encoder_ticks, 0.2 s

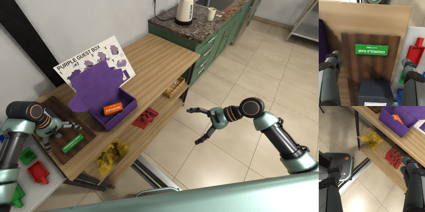R joints -10 44 122 81 -77 17, 404 -182 984, 14 67 -73, 98 1 20, 126, tips 0 -74 145, 12 73 147, -12 73 147. L joints 6 39 103 39 -105 -37, 451 432 902, 1 0 -100, -71 71 -1, 126, tips 0 76 145, 12 -75 146, -12 -75 146. Torso joints 780. Base. Head -7 54. Camera 143 21 1534, 57 -9 -82, -12 -99 2
1933,2549,3440,2966,1174,2245,126,0,-74,145,12,73,147,-12,73,147,2113,2486,3222,2492,855,1631,126,0,76,145,12,-75,146,-12,-75,146,780,0,0,2048,1969,2662

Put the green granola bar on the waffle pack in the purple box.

1933,2550,3440,2967,1176,2246,126,0,-74,146,12,73,147,-12,73,147,2101,2443,3160,2440,906,1587,126,0,76,145,12,-75,146,-12,-74,146,780,0,0,2048,1969,2662
